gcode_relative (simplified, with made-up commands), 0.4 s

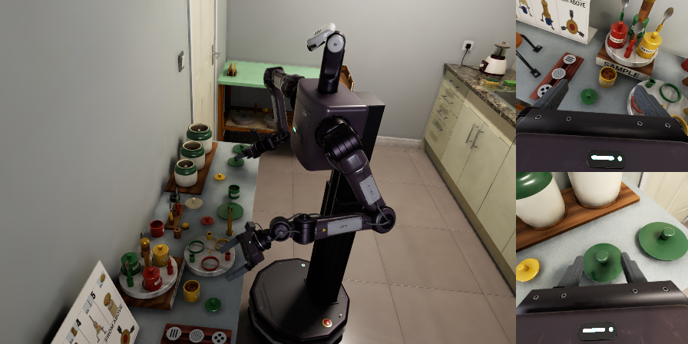R 252 -498 824, 61 -51 -60, -64 -77 0, 61. L 449 336 921, 82 4 -57, 5 -100 0, 110. Base. Camera 588 1168 1832, -21 -81 -55, -98 21 7

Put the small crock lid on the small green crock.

T1 G91 G1 X16.4 Y-14.0 Z-23.4 A0.0 B0.1 C-0.5 S46.9
